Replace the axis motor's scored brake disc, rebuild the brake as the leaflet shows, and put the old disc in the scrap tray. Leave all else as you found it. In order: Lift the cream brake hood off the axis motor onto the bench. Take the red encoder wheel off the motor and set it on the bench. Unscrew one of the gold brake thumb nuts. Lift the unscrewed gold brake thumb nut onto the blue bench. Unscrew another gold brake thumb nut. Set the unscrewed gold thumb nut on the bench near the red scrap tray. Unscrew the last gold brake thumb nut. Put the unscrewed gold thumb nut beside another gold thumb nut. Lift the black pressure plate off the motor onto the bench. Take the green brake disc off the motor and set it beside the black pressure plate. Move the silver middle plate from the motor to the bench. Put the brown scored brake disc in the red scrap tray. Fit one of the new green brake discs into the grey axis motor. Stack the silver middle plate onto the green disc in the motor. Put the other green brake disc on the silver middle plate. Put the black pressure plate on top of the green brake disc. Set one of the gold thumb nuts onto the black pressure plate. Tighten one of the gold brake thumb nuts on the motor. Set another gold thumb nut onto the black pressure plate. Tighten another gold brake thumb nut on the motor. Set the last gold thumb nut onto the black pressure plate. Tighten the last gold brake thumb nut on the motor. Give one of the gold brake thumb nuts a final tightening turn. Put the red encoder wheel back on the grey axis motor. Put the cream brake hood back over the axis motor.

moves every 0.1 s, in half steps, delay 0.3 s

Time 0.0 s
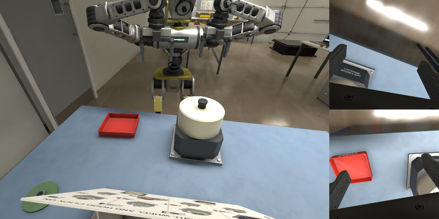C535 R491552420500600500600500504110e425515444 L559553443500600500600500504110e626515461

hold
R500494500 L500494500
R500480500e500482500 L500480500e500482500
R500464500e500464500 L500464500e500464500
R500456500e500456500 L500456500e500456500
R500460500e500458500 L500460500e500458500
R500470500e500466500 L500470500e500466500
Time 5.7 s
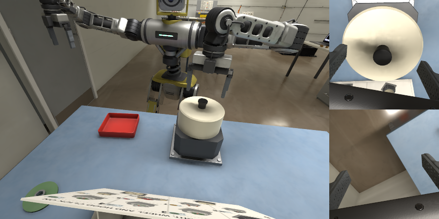C535 R381544440500600500590500456110e382521505 L535565368500600500593500463095e603522390

L500520500e504502502
Le501494502
hold
hold
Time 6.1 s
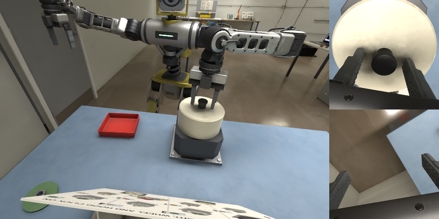C535 R381544440500600500590500456110e382521505 L534575366500600500593500462060e602526389

hold
L500500500500500500462
hold
hold
hold
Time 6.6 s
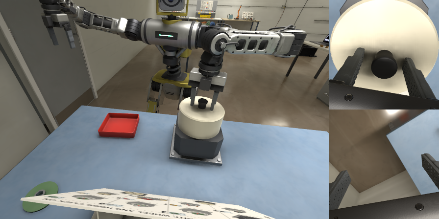C535 R381544440500600500590500456110e382521505 L534576366500600500593500463060e603525390

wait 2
L500480500
L500458500
R500500500 L500444500
L500446500
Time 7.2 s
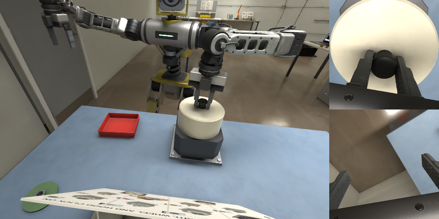C535 R381544440500600500590500456110e382521505 L534576366500600500593500463033e603525390

L500448500
L500444500
L500438500
L500436500
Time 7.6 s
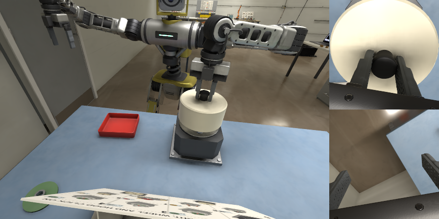C535 R381544440500600500590500456110e382521505 L535568366500600500593500463033e602522390

L500460500
L498486501
hold
hold
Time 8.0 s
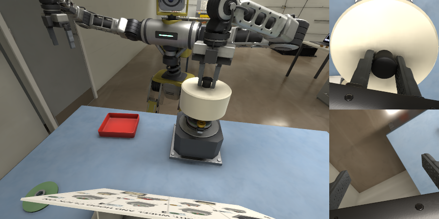C535 R381544439500600500590500456110e382521505 L535553366500600500593500463033e600518389

L536500496
L572500494
L597500492
L604502492
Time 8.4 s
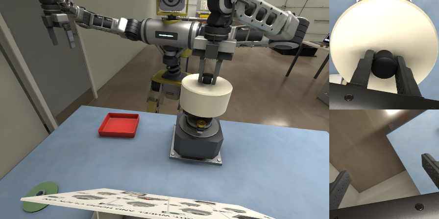C535 R381544440500600500590500456110e382521505 L535552366500600500593500462033e600517389

L607504492
L607508492
L606518491
L603532493
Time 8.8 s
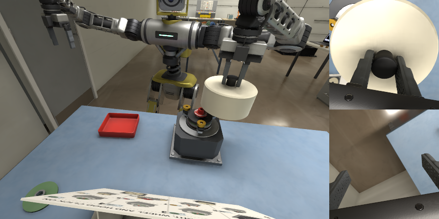C535 R381544439500600500590500456110e382521505 L553552364499600500593501463033e612522398

L596544493
L591554493
L588560493
L588562493
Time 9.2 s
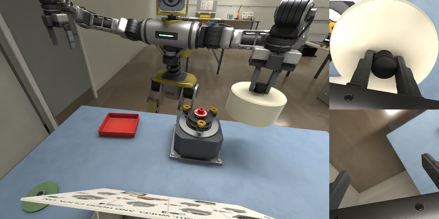C535 R381544439500600500590500456110e382521505 L579558362499600500593501462033e622528411

L588562493e514516541
Re499504498 L587560494e510516534
L587560494
L586562492
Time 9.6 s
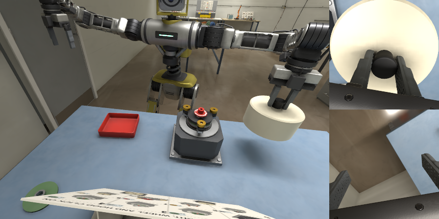C535 R381544440500600500590500456110e382521505 L599571359500600500593501462033e628531422

L582570494
L571570495
L546568497
L519560500
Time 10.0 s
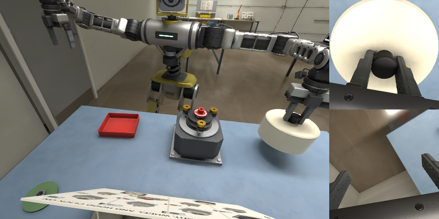C535 R381544440500600500590500456110e382521504 L618586358499600500593501462033e630534428

L503548501
L499534498
L499518498
hold
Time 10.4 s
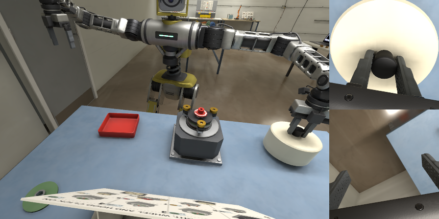C535 R381544439500600500590500456110e382521504 L626600357500600500593500462033e630533428

hold
L498504501500500500527
hold
hold
hold
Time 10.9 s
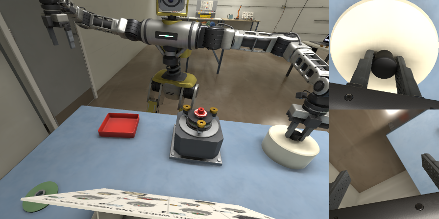C535 R381544440500600500590500456110e382521504 L626604357500600500593500463033e629533427

hold
hold
L500468500
L492432503500500500520
L461422506e502506511
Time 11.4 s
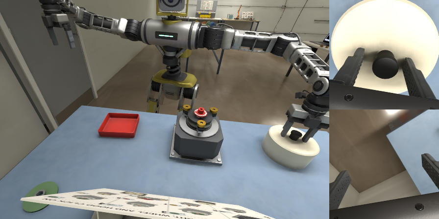C535 R381544440500600500590500456110e382521504 L626604357500600500593500462060e629533427

Re501494502 L428434511
L408450512
L397462514
L393470515
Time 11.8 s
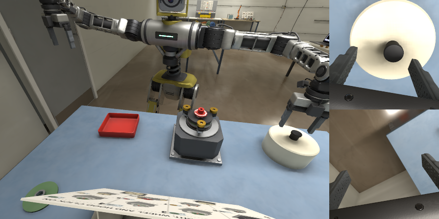C535 R381544440500600500590500456110e382522504 L620591358500600500593500463080e630534429

L393470515
L394470516
L394468516
L393470515501500502500
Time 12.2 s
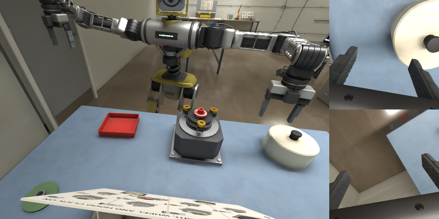C535 R381544440500600500590500456110e382521505 L598582361501600500593499463080e629533427

L393472515
Re501500502 L393476515e467480438
L392480517
L391484516
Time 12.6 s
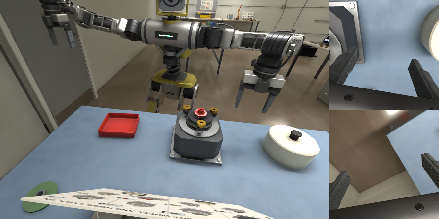C535 R381544440500600500590500456110e382521505 L578576365500600500593500463080e626531418

L391490516
L400492515
L418494513e448478450
L452498507
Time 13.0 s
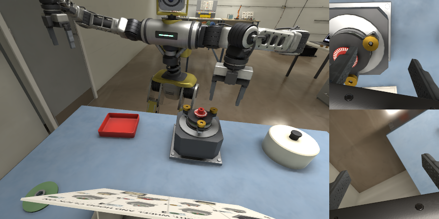C535 R381544440500600500590500456110e382521505 L551572369501600500593500463080e617527403

hold
hold
L500500500
L498502497500500500464
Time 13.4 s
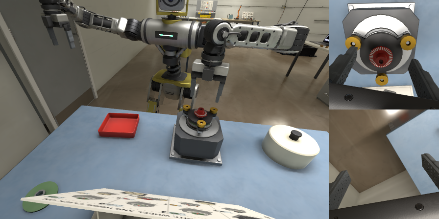C535 R381544440500600500590500456110e382521505 L537570372500600500593500463080e606522392

L495516484
L490532470
L489538472
L492534481
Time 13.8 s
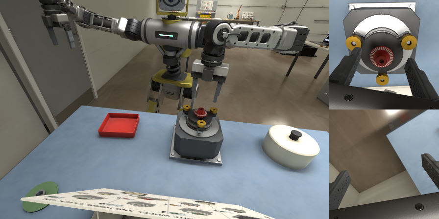C535 R381544440500600500590500456110e382521505 L537571372500600500593500463068e605523392

L496530491
L501528497
L500518500
hold
